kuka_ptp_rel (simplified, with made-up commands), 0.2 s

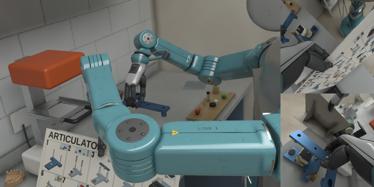R joints 59 43 -26 90 85 -97 -36, 499 -267 1122, -1 -1 -100, 37 93 -1, 28, tips 15 25 124, 23 69 125, 6 69 125. L joints 94 15 -75 78 86 -100 -48, 502 88 1144, 25 51 -82, 25 79 57, 0, tips 17 -39 124, 25 -52 126, 9 -51 125. Torso joints 385. Base. Camera 186 762 1600, 26 -89 -38, -97 -24 -11

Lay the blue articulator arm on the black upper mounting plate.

R: PTP_REL {A1 -2.40, A2 -0.88, A3 -0.72, A4 0.68, A5 -1.60, A6 2.59, A7 -0.84}
R: GRIP(13.9)
L: PTP_REL {A1 0.01, A2 0.00, A3 0.01, A4 0.07, A5 0.00, A6 -0.02, A7 0.07}
L: SET_index({index_x 0.6, index_y -0.8, index_z 0.9})
